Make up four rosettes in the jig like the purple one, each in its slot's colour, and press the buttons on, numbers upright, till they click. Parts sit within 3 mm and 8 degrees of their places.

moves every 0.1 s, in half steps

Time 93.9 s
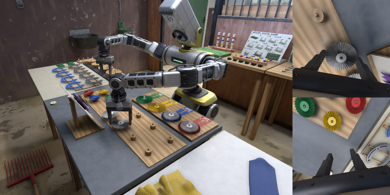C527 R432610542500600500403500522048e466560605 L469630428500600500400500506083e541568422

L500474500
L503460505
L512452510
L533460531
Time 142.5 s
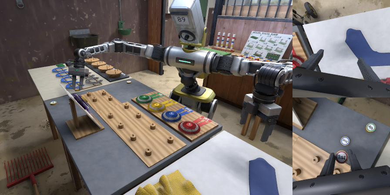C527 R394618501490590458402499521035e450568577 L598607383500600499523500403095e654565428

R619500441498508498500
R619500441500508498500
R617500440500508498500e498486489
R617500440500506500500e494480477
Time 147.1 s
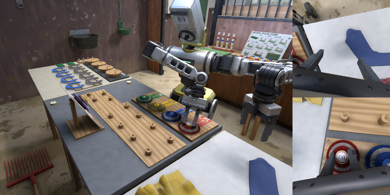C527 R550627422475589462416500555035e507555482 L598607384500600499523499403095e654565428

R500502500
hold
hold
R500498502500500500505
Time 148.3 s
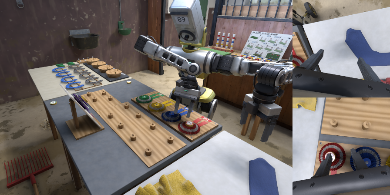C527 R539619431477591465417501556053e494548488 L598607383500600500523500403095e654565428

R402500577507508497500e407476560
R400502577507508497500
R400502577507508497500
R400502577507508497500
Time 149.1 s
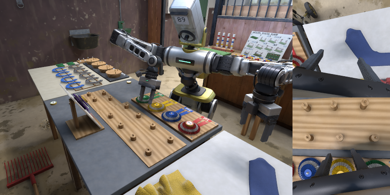C527 R499619461478594473423501564053e458546525 L598607383500600500523500403095e654565428

R389502559507506495500e454524614
R388502554507508497500
R387500548505508497500
R384500544505508497500
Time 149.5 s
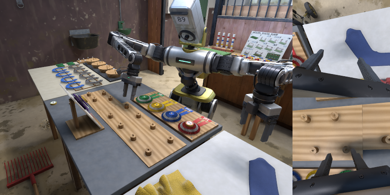C527 R472619475481596478427501569053e450552550 L598607383500600500523500403095e654565428

R381500541505508497500
R379500537505508497500e499524563
R380502531505508497500e502514543
R380500524505506497500
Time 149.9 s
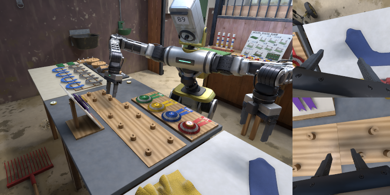C527 R446619483483597483431501573053e449558564 L598607383500600499523500403095e654565428

R378500520505506497500
R377500518505508497500
R377500516505508497500
R377500514505506497500
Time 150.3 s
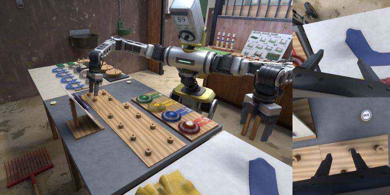C527 R422619487485598486435501576053e448561563 L598607383500600499523499403095e654565428

R377502514505506497500
R380506512505506497500
R395516509502506498500
R415524507
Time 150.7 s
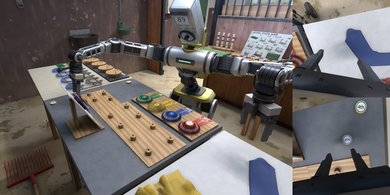C527 R394621491488599490439501579053e447563551 L598607383500600499523499403095e654565428

R446528504500502500500
R474524499
R492516497
hold
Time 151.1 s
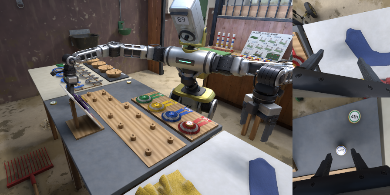C527 R386625491489599490440501580053e447567544 L598607383500600499523499403095e654565428

R500500498
hold
hold
R500510498
R502520498
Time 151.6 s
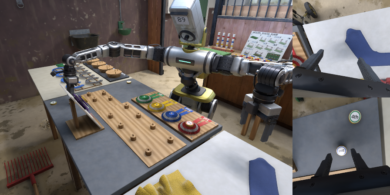C527 R386626491488599490440501580053e447567544 L598607383500600499523499403095e654565428

R502534500
R500540500502500500500
R500536500
R500526498
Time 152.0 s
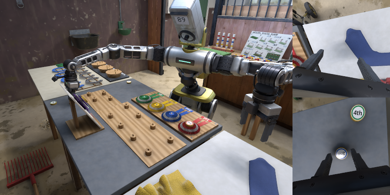C527 R387634491488599491440500580053e447570543 L598607383500600499523500403095e654565428

R502516500
R500508500500500500460
R500504500500500500460
R500500500500500500460
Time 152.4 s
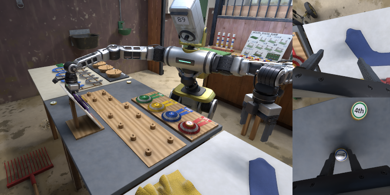C527 R387636491488599491440500580035e447571543 L598607383500600499523499403095e654565428

hold
R500498500
R500488500
R500472500e503482505
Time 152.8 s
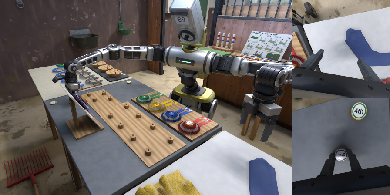C527 R387634491488599491440500580035e447571543 L598607383500600499523499403095e654565428

R506448501e504468513
R516430501500496500500
R543436500500484500500
R569452501500468500500
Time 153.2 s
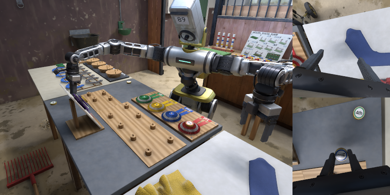C527 R393621491488599490433499575035e447564549 L598607383500600500523500403095e654565428

R595474501500448500500
R616490501500432498500
R628498501500426498500
R630500500500424498500
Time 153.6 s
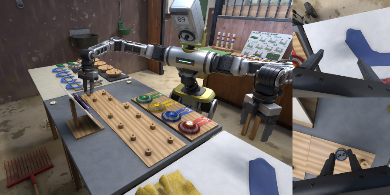C527 R418619491494599486406499534035e448562565 L598607383500600500523500403095e654565428

R631502498500422498500
R630502492500422498500e505498519
R630502488500422498500e502492500
R630500481500422498500e499490486
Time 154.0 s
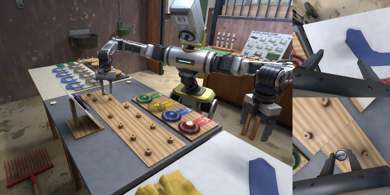C527 R446619489502599485403499477035e449563570 L598607383500600499523500403095e654565428

R628500477500422498500
R627502471500424498500
R624502466500424498500
R621502461500422498500e499476418
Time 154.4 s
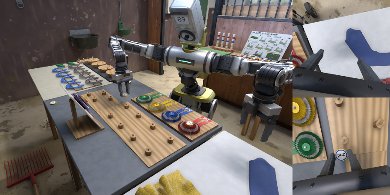C527 R473619483510599489431500428035e448560560 L598607383500600499523499403095e654565428

R618500455500422500500e506472401
R615500450500422500500e512478392
R612500446500422498500e522484384
R611500441500422498500
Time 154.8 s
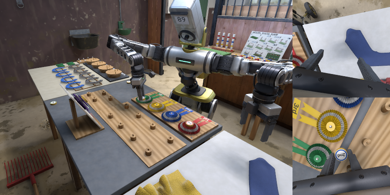C527 R497619472514599498482500402035e451555537 L598607383500600499523499403095e654565428

R607500439500422500500
R603500436500424500500
R598502433498426498500
R593502436498430498500e574508398
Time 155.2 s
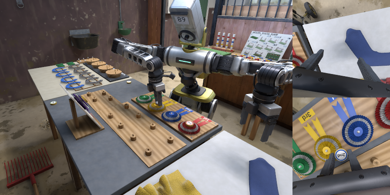C527 R519619458514599506538500408035e462556511 L598607383500600499523499403095e654565428

R582502444498444500500
R568504454498460500500
R547508468500478500500
R528508479
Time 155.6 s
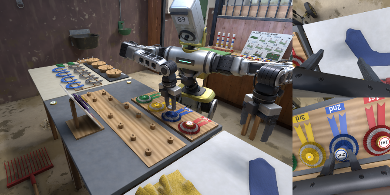C527 R532620449512599509560501420035e475558496 L598607383500600499523499403095e654565428

R512506490
hold
hold
hold
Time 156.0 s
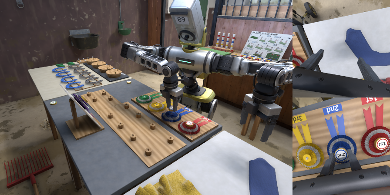C527 R533621448512599509560500420035e477558495 L598607383500600499523499403095e654565428

R500512500
R500524502498500500500
R500530502
R500526502
